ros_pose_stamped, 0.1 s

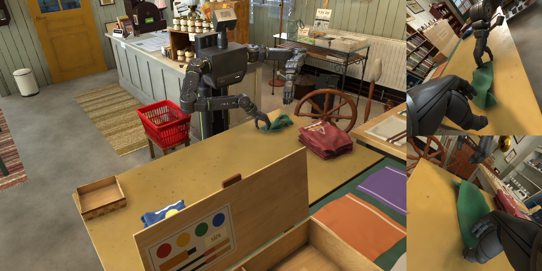R 504 -51 14, 2 3 -100, 61 79 4, 33, tips 13 17 104, 18 63 106, 3 62 105, -11 61 102, -23 64 92. L 463 157 102, 0 0 -100, -63 78 0, 44, tips 13 -11 105, 17 -67 105, 3 -68 105, -10 -69 102, -23 -69 91. Base. Camera 1662 -1037 888, -76 40 -52, 50 86 -8
right_pose: {position: {x: 0.5041, y: -0.0511, z: 0.0138}, orientation: {x: 0.324, y: 0.946, z: 0.019, w: 0.007}}
right_gripper: {position: 0.0331}
right_thumb: {thumb_x: 0.0128, thumb_y: 0.0169, thumb_z: 0.1045}
right_index: {index_x: 0.0177, index_y: 0.0632, index_z: 0.1055}
right_middle: {middle_x: 0.0032, middle_y: 0.0619, middle_z: 0.1051}
right_ring: {ring_x: -0.0106, ring_y: 0.0607, ring_z: 0.1021}
right_little: {little_x: -0.0231, little_y: 0.0635, little_z: 0.0920}
left_pose: {position: {x: 0.4633, y: 0.1570, z: 0.1022}, orientation: {x: 0.334, y: -0.943, z: 0.001, w: 0.002}}
left_gripper: {position: 0.0437}
left_thumb: {thumb_x: 0.0128, thumb_y: -0.0112, thumb_z: 0.1046}
left_index: {index_x: 0.0173, index_y: -0.0672, index_z: 0.1054}
left_middle: {middle_x: 0.0029, middle_y: -0.0677, middle_z: 0.1054}
left_ring: {ring_x: -0.0105, ring_y: -0.0685, ring_z: 0.1021}
left_little: {little_x: -0.0228, little_y: -0.0694, little_z: 0.0913}
base: {forward: 0.0000, left: 0.0000, turn_left: 0.000}

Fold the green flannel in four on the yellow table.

right_pose: {position: {x: 0.5062, y: -0.0485, z: 0.0121}, orientation: {x: 0.324, y: 0.946, z: 0.017, w: 0.006}}
right_gripper: {position: 0.0244}
right_thumb: {thumb_x: 0.0128, thumb_y: 0.0209, thumb_z: 0.1045}
right_index: {index_x: 0.0177, index_y: 0.0572, index_z: 0.1055}
right_middle: {middle_x: 0.0032, middle_y: 0.0569, middle_z: 0.1051}
right_ring: {ring_x: -0.0106, ring_y: 0.0558, ring_z: 0.1021}
right_little: {little_x: -0.0231, little_y: 0.0595, little_z: 0.0920}
left_pose: {position: {x: 0.4635, y: 0.1567, z: 0.1022}, orientation: {x: 0.334, y: -0.943, z: 0.001, w: 0.002}}
left_gripper: {position: 0.0443}
left_thumb: {thumb_x: 0.0127, thumb_y: -0.0107, thumb_z: 0.1039}
left_index: {index_x: 0.0173, index_y: -0.0674, index_z: 0.1054}
left_middle: {middle_x: 0.0029, middle_y: -0.0677, middle_z: 0.1055}
left_ring: {ring_x: -0.0105, ring_y: -0.0684, ring_z: 0.1021}
left_little: {little_x: -0.0227, little_y: -0.0694, little_z: 0.0913}
base: {forward: 0.0001, left: 0.0000, turn_left: 0.000}
